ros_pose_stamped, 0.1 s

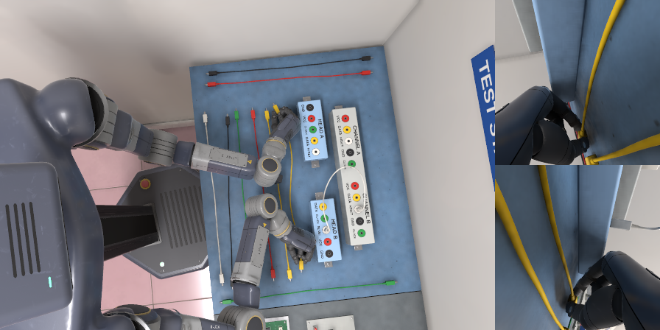R 466 -213 831, -16 -81 -57, 98 -19 0, 0, tips 15 37 124, 16 60 125, 6 45 63, -10 43 56, -22 42 51. L 507 234 832, -14 81 -57, -99 -17 0, 0, tips 15 -37 124, 16 -59 125, 6 -44 67, -10 -40 60, -21 -40 54. Base. Camera 349 -27 2012, 2 11 -99, 97 -23 0
right_pose: {position: {x: 0.4660, y: -0.2126, z: 0.8314}, orientation: {x: 0.684, y: 0.564, z: -0.357, w: 0.294}}
right_gripper: {position: 0.0000}
right_thumb: {thumb_x: 0.0152, thumb_y: 0.0374, thumb_z: 0.1243}
right_index: {index_x: 0.0156, index_y: 0.0597, index_z: 0.1249}
right_middle: {middle_x: 0.0065, middle_y: 0.0448, middle_z: 0.0630}
right_ring: {ring_x: -0.0099, ring_y: 0.0432, ring_z: 0.0557}
right_little: {little_x: -0.0218, little_y: 0.0419, little_z: 0.0506}
left_pose: {position: {x: 0.5067, y: 0.2339, z: 0.8317}, orientation: {x: -0.679, y: 0.570, z: 0.354, w: 0.299}}
left_gripper: {position: 0.0000}
left_thumb: {thumb_x: 0.0148, thumb_y: -0.0368, thumb_z: 0.1244}
left_index: {index_x: 0.0160, index_y: -0.0588, index_z: 0.1255}
left_middle: {middle_x: 0.0065, middle_y: -0.0439, middle_z: 0.0675}
left_ring: {ring_x: -0.0098, ring_y: -0.0400, ring_z: 0.0596}
left_little: {little_x: -0.0209, little_y: -0.0399, little_z: 0.0539}
base: {forward: 0.0000, left: 0.0000, turn_left: 0.000}

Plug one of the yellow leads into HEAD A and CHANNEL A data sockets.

right_pose: {position: {x: 0.4660, y: -0.2128, z: 0.8305}, orientation: {x: 0.684, y: 0.565, z: -0.356, w: 0.294}}
right_gripper: {position: 0.0004}
right_thumb: {thumb_x: 0.0180, thumb_y: 0.0464, thumb_z: 0.1217}
right_index: {index_x: 0.0167, index_y: 0.0503, index_z: 0.1220}
right_middle: {middle_x: 0.0064, middle_y: 0.0450, middle_z: 0.0634}
right_ring: {ring_x: -0.0100, ring_y: 0.0435, ring_z: 0.0556}
right_little: {little_x: -0.0214, little_y: 0.0419, little_z: 0.0505}
left_pose: {position: {x: 0.5067, y: 0.2339, z: 0.8311}, orientation: {x: -0.679, y: 0.570, z: 0.354, w: 0.299}}
left_gripper: {position: 0.0006}
left_thumb: {thumb_x: 0.0168, thumb_y: -0.0478, thumb_z: 0.1204}
left_index: {index_x: 0.0180, index_y: -0.0478, index_z: 0.1215}
left_middle: {middle_x: 0.0065, middle_y: -0.0439, middle_z: 0.0645}
left_ring: {ring_x: -0.0098, ring_y: -0.0410, ring_z: 0.0566}
left_little: {little_x: -0.0208, little_y: -0.0397, little_z: 0.0528}
base: {forward: 0.0001, left: -0.0001, turn_left: 0.000}
